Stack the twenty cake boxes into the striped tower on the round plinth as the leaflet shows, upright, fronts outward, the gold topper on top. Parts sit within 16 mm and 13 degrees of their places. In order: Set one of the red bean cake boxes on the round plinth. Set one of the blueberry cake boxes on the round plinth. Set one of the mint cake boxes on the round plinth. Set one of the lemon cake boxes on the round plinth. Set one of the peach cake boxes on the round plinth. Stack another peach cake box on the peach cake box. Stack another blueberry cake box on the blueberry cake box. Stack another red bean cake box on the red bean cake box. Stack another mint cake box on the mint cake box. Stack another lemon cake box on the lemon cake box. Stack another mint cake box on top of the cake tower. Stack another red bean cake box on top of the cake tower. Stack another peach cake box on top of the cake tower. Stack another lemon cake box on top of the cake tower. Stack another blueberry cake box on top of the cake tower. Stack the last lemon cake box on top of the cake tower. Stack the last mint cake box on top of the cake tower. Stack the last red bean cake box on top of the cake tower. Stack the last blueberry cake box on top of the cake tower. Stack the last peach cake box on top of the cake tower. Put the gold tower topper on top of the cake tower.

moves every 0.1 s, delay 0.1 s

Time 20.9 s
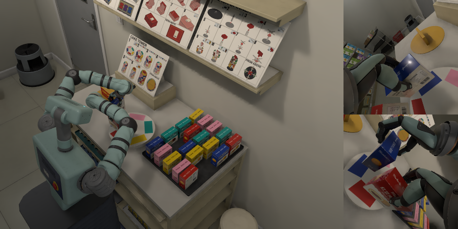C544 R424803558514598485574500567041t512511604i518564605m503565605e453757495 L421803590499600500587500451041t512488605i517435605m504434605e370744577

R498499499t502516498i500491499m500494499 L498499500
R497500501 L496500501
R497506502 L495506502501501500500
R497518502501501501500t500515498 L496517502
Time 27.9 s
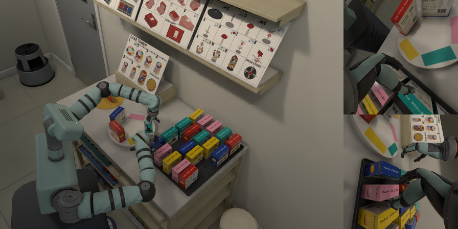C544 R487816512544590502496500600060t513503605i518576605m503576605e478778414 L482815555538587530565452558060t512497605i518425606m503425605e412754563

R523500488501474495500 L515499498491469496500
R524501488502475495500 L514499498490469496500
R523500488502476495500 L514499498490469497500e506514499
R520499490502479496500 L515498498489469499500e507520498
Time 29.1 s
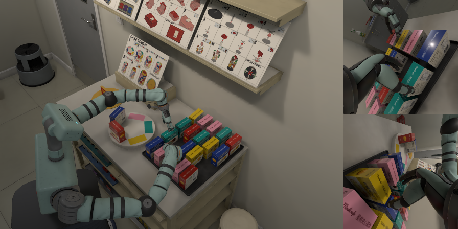C544 R508817505540583539431500572060t513503605i518576605m503576605e478787406 L501817554502600509445494583060t512497605i518425606m503425605e417771561

L505499499494488501500
L503499499496492500500
R499498498 L501498499498495500500
hold
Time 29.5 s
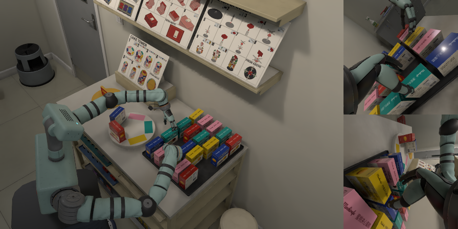C544 R508817505541583539431500572060t513503605i518576605m503576605e478787406 L504817554500600500432500573060t512497605i518425606m503425605e418772561

hold
hold
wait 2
L497498499
hold
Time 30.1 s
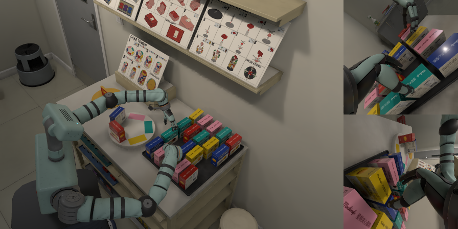C544 R508817504541583539431500572060t513503605i518576605m503576605e478787406 L504817554500600500431500573060t512497605i518425606m503425605e417772561

hold
hold
R499505499 L499505498
R499512499 L499513497
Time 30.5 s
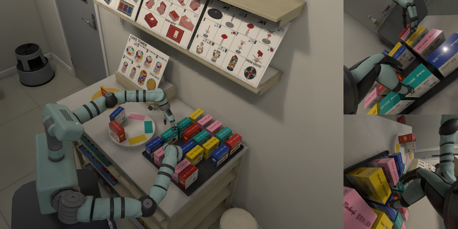C544 R508818504541583539431500572060t513503605i518576605m503576605e478788406 L503818554500600500431500573060t512497605i518425606m503425605e417772561

R499522499 L499522498
R499529499t500503500i499497500m500497500 L498528498t500499500i500502500m500503500
R499527499t500508500i499491500m500492500 L498527498500500499500t500493500i500507500m500508500
R499521499500501500500t500504500i500496500m500494500 L498522499t500489500i500511500m500511500
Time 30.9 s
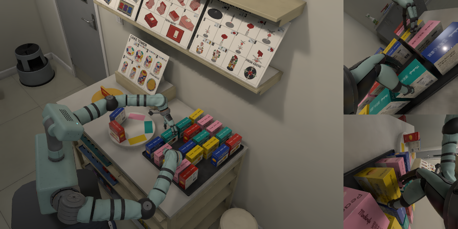C544 R508830505541583539431500572055t513505605i518573605m503573605e476794407 L504830553500600500431500573056t512496605i518427606m503427605e417779561

R498514499t500508500i500495500m500497500 L498514499t500490500m500505500
R498508499500500500500t500501500m500498500 L499507498500500500500t500497500i500504500m500505500
Rt500504500i500495500m500495500 Lt500497500i500503500m500502500
Rt500504500i500495500 Lt501485498i500510498m500506499
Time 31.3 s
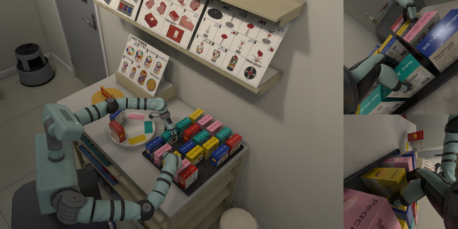C544 R508834505540583538431500573046t513510605i518568605m503569605e476797407 L504834553500600500431500573044t512490605i518434606m503434605e418781560

Ri500500499m500495500 Lt502473494i499516496m500508498
Rt500509499i500495499m500498499 L498499499t503470493i499517496m500509498
Rt501520496i500488498m500495498 Li499518496m500511498
Rt502530492i499480496m500491497 Lt502476495i500516497m501509498
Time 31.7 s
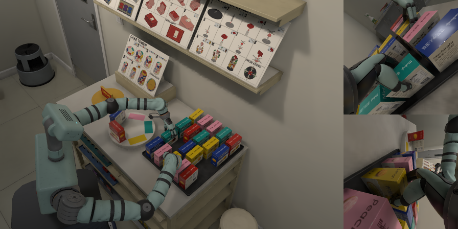C544 R508834505540583538431500573041t513512604i518566605m503567605e475797407 L503834553500600500431500573039t512488605i517436605m503436605e418781560

R499497499t502528493 L499497499t502480496i500513498
R499492499m501489498 L499492499t502483497i500511498m501506499
R499478499t502524494i500483497m501490498 L498478498t501487498i500508499m500505499
R499463498t502521496i500485498m501492499 L498463498t501489498i500507499m500504499
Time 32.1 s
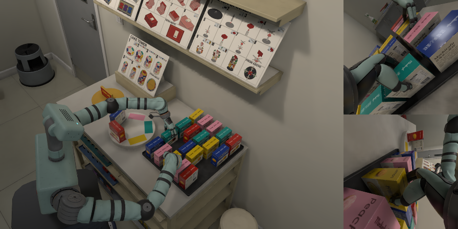C544 R508830505540583538431500573040t513513604i517565605m504565605e476795407 L504830553500600500431500573040t513489605i518436605m504436605e417779561

R498450498t501518497i500488499m500494499 L498449499t500490499i500506499
R498443498t501515497i500490498e506467502 L498443498t500490499
R496447498500503500500t500513498i500491499m500495499e505467500 L500446493500498500500t501487499i499507499
R493455495500508500500t500511498i500493499m500496499 L502454486500496500500t501484498i499508499m500505499
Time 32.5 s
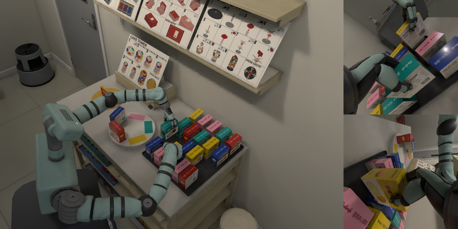C544 R507808504541583537433500574040t513512604i518565605m504566605e479781406 L504808553500600500430500572041t513490605i518436605m504436605e417768561

R487465490500516500500t500511499 L507465471500491500500t501483498i499509499
R480473486500524500500t501512498i499492499 L513474456500485500500m500506499e507480490
R477484483500529501500t501515498i499491499m500495499 L516483445500482500500t501485498e510481485
R476492483501530501500t501517497i499490498m500494499 L516490441500481499500e515482480
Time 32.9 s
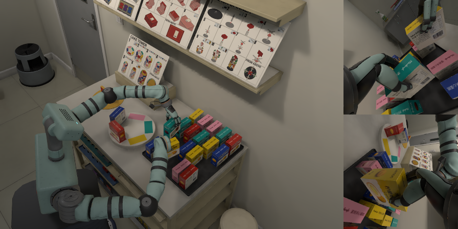C544 R500797498552583521461501592041t513512604i518565605m503566605e480769397 L510797536500600500417500556041t513489605i517436606m503435606e419759558

R479496486501526501500i500489498 L515496446500482499500t500487498i500509498
R483497489500522501500t501517497 L513498454500484499500i500508498m500505498
R488498492500516501500 L511499464500488499500t500488499m500505499
R491498495500511500500 L508499473499491499500i500507499
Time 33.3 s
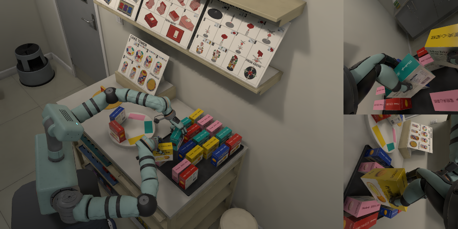C544 R494796493556583504493499600040t513512604i518565605m503566605e480763395 L516796516500600500406500535041t513489605i518436605m503436605e425753548

R494498497 L504499482499494500500t501484498i500509499m500505499
L501498491500497500500t501483498m500506499
L499498496t501483497
Lt501484497
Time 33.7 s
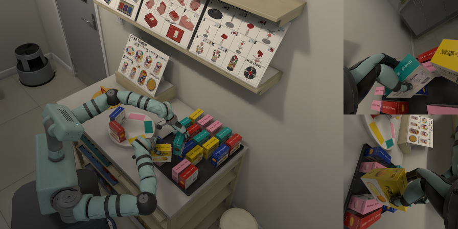C544 R492796492556583501498500600040t513512604i518565605m503566605e479762396 L518796511500600500405500530041t513489605i518436605m503436606e427752545

R498499500500501500500t501516498i500490499 Lt501485498
Lt500487498m500506498
Li500508498
Lt500488499i500508499m500505499
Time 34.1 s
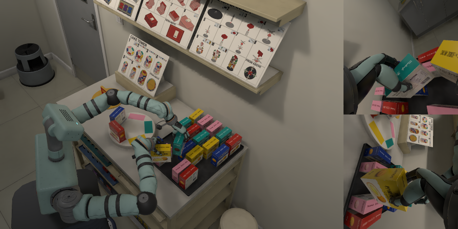C544 R492796492556583501499500600041t513512605i518565606m503566605e479762396 L518796511500600500405500530041t513489605i518436605m503436605e427752545

R499498499t501514498i499491499m500495499
R499498500 Lt501485498
Rt501513498i499492498 L499498501i500508499
hold
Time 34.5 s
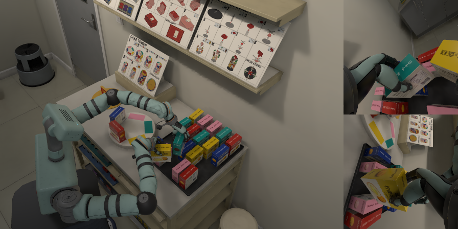C544 R492796492556583501499500600041t513512605i518565606m503566605e479762396 L518796511500600500405500530041t512489605i518436606m503435606e427752545

Rm500496499 Lt501486498
Rt500514498i500491499m500495499 L498499499t501487498
Rt500516498i500490499 Li499508499
Rt500516497 Lt500488499i499507499 B500501504
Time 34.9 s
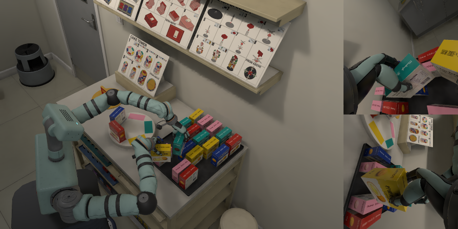C544 R492796492556583501499500600041t513512605i518565605m503566605e479762396 L518796511500600500405500530041t513489605i518436606m503435606e427752545

B500505515
B499509530
B498513545
Lt501487498 B498517557
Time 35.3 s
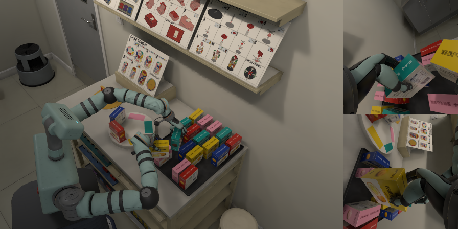C544 R487796505555583506490499600041t513512605i518565605m503566605e482762409 L511797526500600500402500522041t512489605i517436606m503435606e416752553

Rt501514498 B498520564
B497521567
B497520566
B498518561
